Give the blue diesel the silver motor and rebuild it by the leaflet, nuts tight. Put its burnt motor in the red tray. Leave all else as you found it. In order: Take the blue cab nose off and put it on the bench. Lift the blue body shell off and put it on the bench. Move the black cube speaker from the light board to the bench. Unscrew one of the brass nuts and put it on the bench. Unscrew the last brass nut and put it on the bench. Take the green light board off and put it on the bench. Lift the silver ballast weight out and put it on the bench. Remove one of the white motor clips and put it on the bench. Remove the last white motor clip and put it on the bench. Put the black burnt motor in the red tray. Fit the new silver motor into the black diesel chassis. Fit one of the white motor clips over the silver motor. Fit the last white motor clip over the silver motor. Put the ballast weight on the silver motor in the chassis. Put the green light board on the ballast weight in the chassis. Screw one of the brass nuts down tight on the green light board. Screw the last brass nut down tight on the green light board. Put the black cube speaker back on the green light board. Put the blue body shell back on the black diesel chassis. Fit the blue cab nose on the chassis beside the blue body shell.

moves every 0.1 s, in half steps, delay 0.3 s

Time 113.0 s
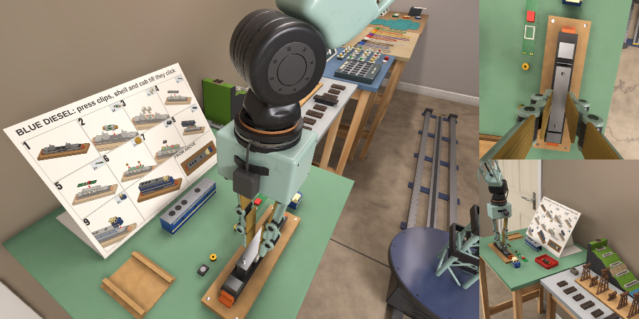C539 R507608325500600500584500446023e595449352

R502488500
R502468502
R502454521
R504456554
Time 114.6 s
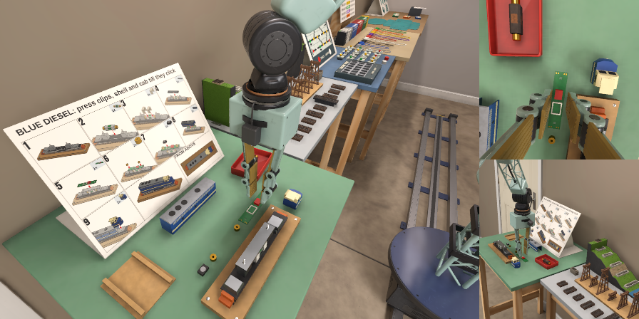C539 R511615364500600499584499446026e592445375

hold
R500516498
R498528498
R498528500
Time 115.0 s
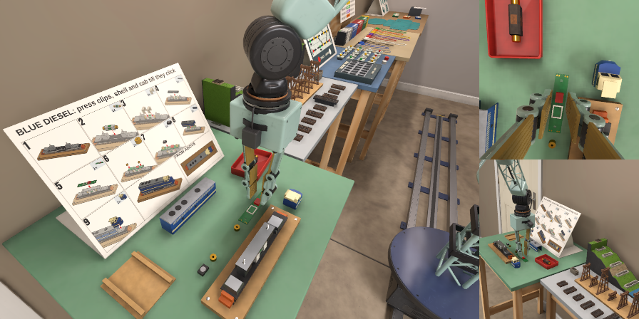C539 R511616364500600500584500446026e592446375

R500512500
hold
R500500500500500500483
hold
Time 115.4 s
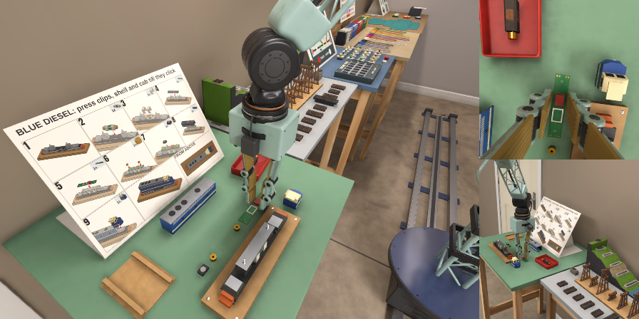C539 R511621364500600500584500446026e590449375

hold
hold
hold
hold
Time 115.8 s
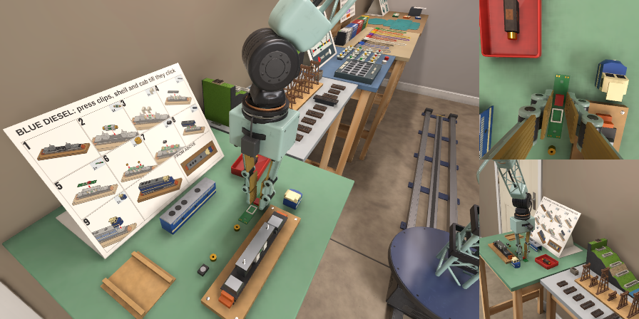C539 R511621364500600500584500446018e590449375

hold
R500500500500500500495
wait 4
R500478490
R500456478
R499438453
R497438430
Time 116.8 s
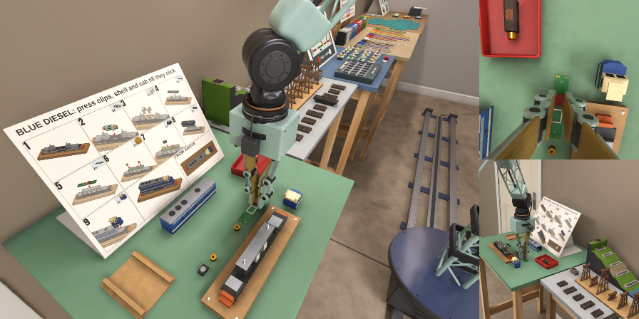C539 R511621364500600500584500446013e590449375

R497442412
R498450406
R495462401
R496472404
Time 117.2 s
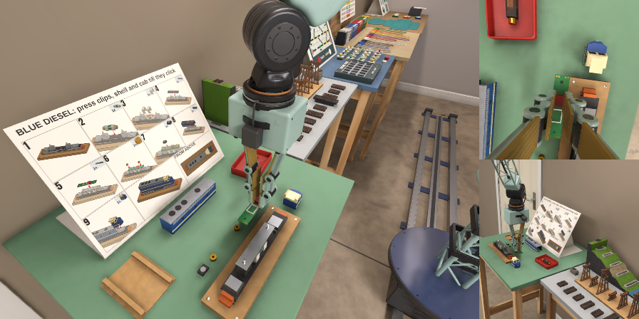C539 R510608353500600500584500446013e595443370

R496494424
R497512451498500502500
R499514475
hold
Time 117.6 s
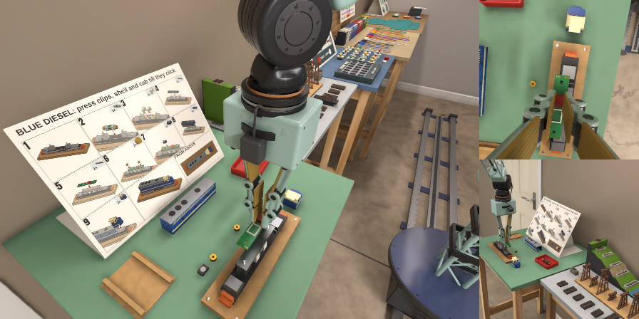C539 R510600332500600501584500446013e598441357

hold
hold
R500516500
R500530502
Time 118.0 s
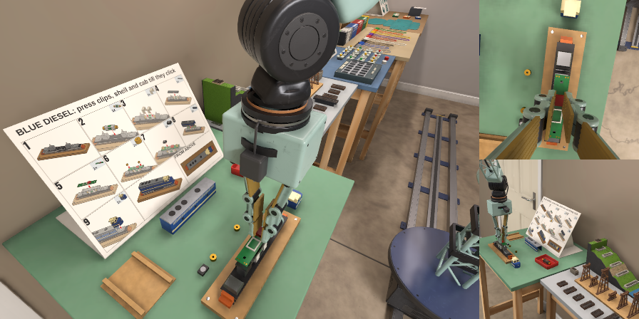C539 R510602327500600501584501446013e598443353

R500528502
R500510500
R500502500
hold
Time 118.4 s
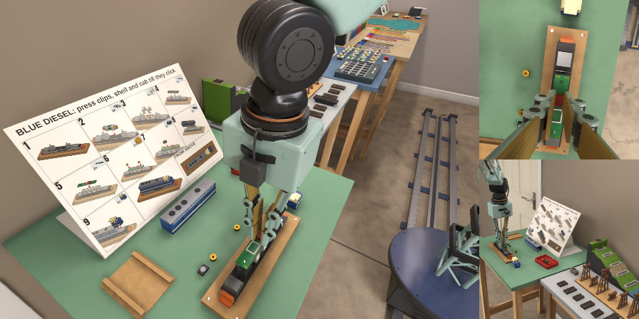C539 R510606328500600500584500446013e597445353

R500502500
hold
R500502500500500500513
hold
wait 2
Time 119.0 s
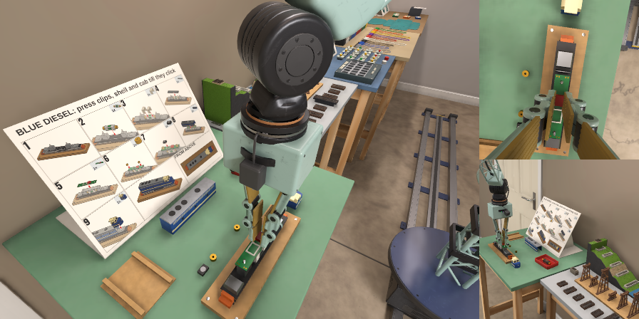C539 R510606328500600500584500446013e596446353

R500498500
R500478502
R494462509
R475474536
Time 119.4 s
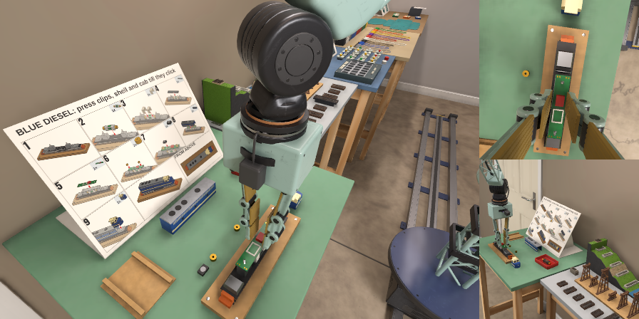C539 R509606328500600500584500446026e597446353

R455510563500500500497
R449550572
R458566561
R472566539
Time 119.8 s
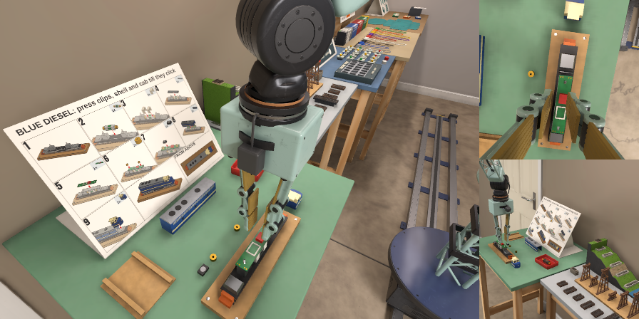C539 R509601329499600500584501446026e597443355

R484556521500500502500
R495530507
hold
hold
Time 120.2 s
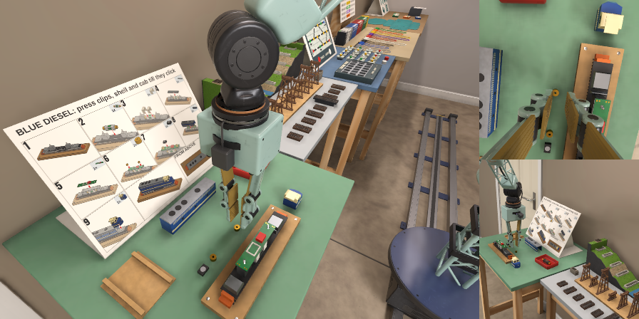C539 R499613343501600500584499446023e589456363

hold
R498518498
R498530498
R498526498
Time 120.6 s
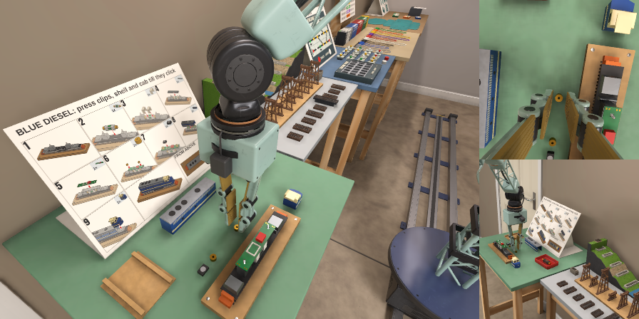C539 R498616344500600500584500446023e588458363

R500510500
hold
hold
hold
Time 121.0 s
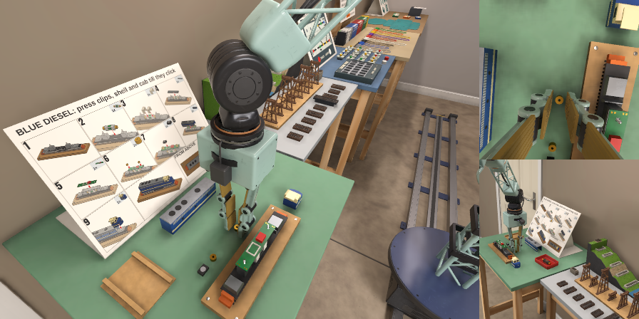C539 R498621344500600500584500446023e587461363

R500500500500500500484
hold
hold
hold
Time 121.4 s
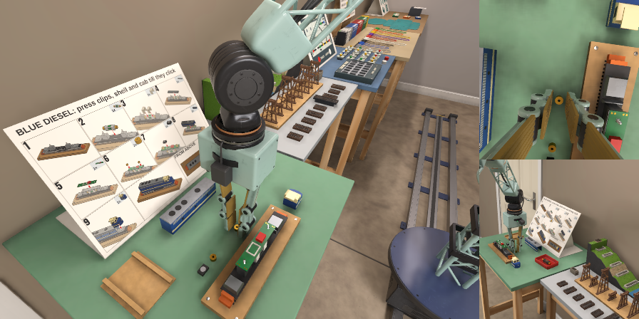C539 R498621344500600500584500446023e587461363

hold
hold
hold
hold
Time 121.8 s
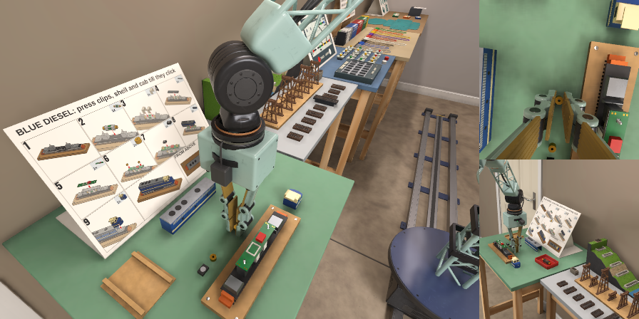C539 R498621344500600500584500446012e587461363

R505478497
R509456494
R525432485
R539426475
R553428468
R558440464
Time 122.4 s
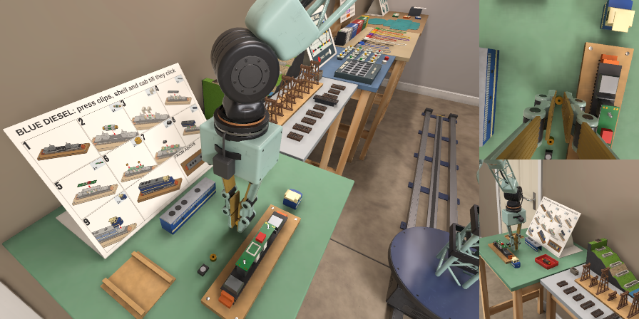C539 R499615343499600500584501446012e588457363

R551472469
R537500479
R516512489
R505508497
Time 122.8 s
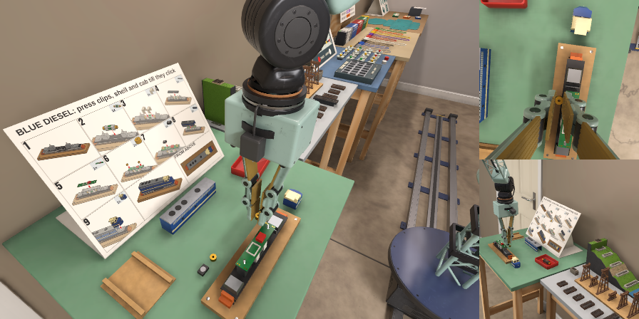C539 R510601336498600500584502446012e598441359

R500500500
hold
R500502500
R500512500
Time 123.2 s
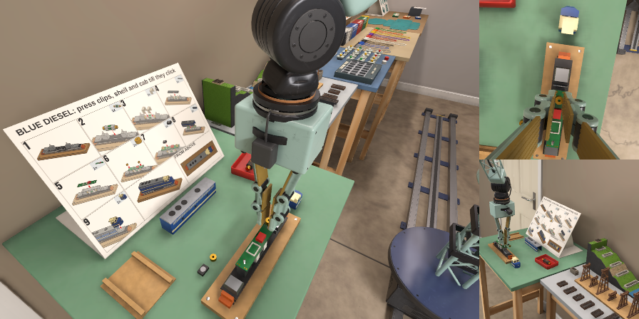C539 R514602334500600500584500446012e599439357

R500522500
R500518500
R500508500
hold
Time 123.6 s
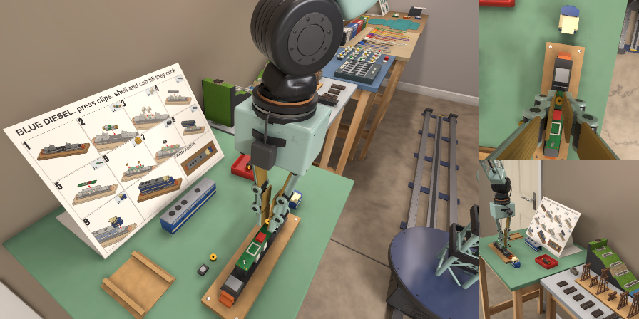C539 R514604334500600500584500446012e599440357

hold
R500504500502500500510
R500504500502500500504
R505502505500500500500
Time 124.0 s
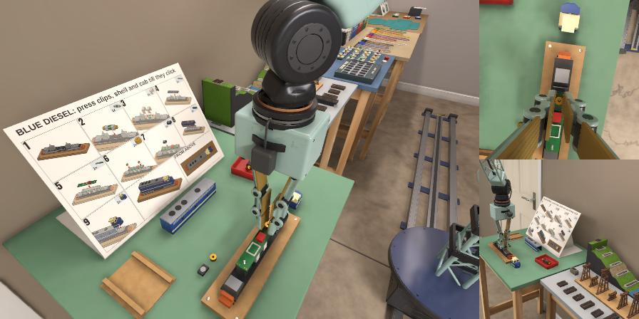C539 R514606334500600500584500446012e598441357

R515500515
R519498520
R510498520
R489500504
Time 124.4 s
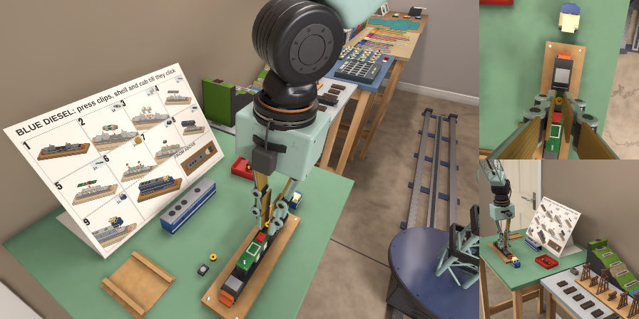C539 R514606334499600500584501446012e598441357

R479502482
R483500474
R496500481
R513500498
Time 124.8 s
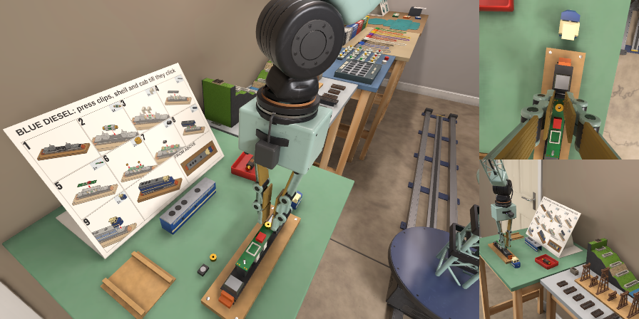C539 R515605336500600499584500446017e599440359

R521500516
R515500525
R504498519
R487500502
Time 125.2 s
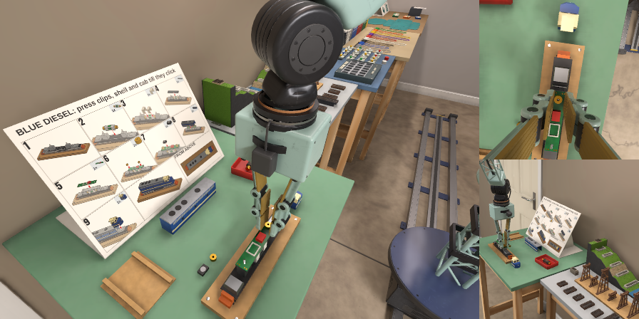C539 R514606334499600500584501446017e598441356

R479500484
R483502474
R498500481
R513500498
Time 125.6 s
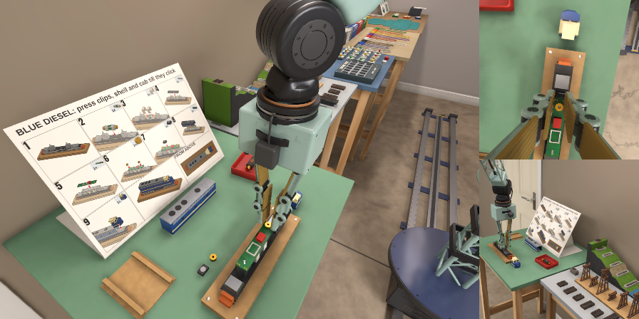C539 R514605336500600500584500446017e599440359

R521500518
R515500525
R504500519
R487500502
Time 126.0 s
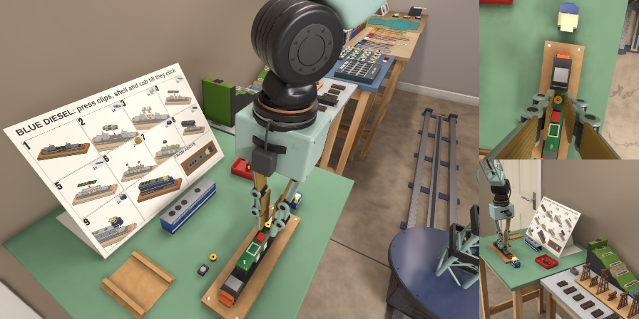C539 R514605334500600500584500446017e598441356

R479500482
R483500474
R496500481
R511500498
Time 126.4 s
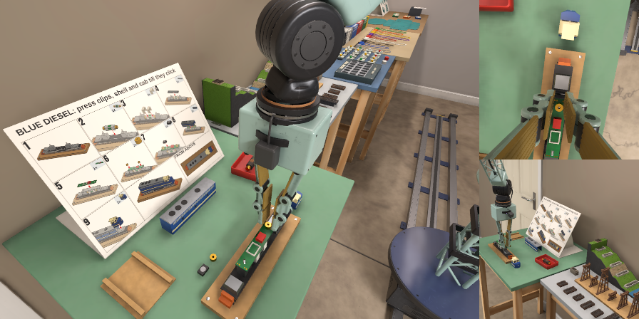C539 R515605336500600500584500446017e599440359

R521500516
R517500526
R504500521
R489500502
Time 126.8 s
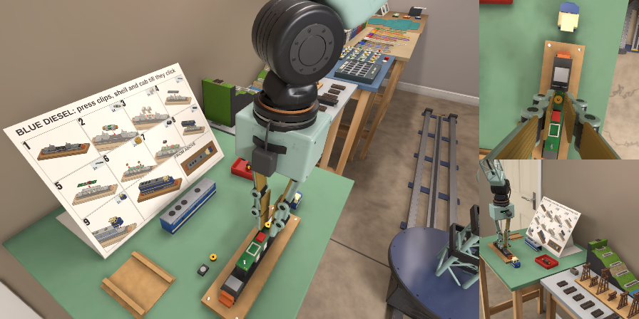C539 R514606334499600500584501446017e598441356

R479500482
R483500474
R496500481
R513500498
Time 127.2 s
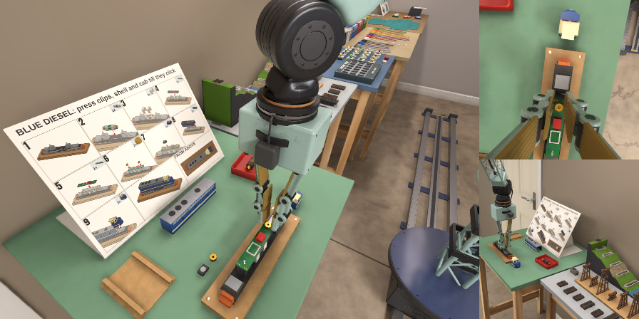C539 R514605336500600500584500446017e599440359

R521500516
R515500525
R504500521
R489500504
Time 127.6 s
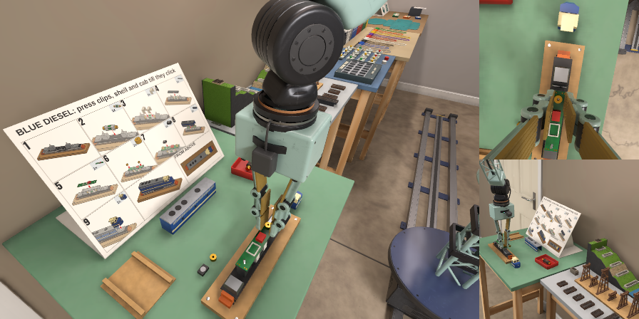C539 R514605334500600500584501446017e598441356

R479500482
R483500472
R496500479
R511500498
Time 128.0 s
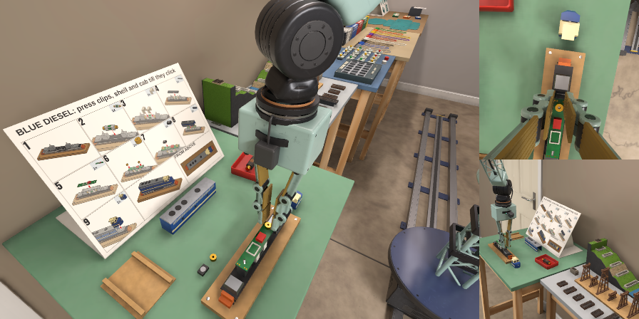C539 R515605337500600500584500446017e598440359

R521500518
R517500526
R504500519
R487500502
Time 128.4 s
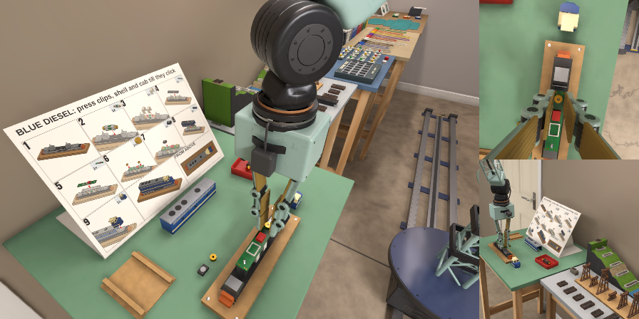C539 R514605334500600500584500446017e598442356

R479500484
R485500475
R496500481
R511500498
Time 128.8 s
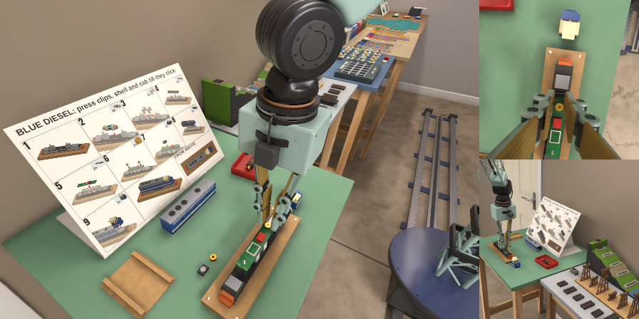C539 R515605337499600500584500446017e599440359

R521500516
R517500526
R504500521
R487500504
